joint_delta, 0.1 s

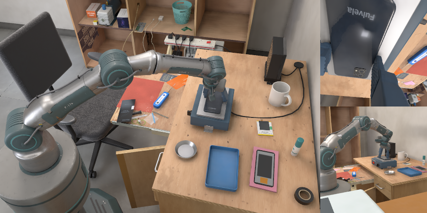R joints 14 58 52 25 66 -67, 787 -87 176, 18 35 -92, -70 70 13, 73. Torso joints 113. Camera 171 -849 1115, 30 62 -72, 87 -49 -6

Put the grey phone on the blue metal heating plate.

R501508491504510502512
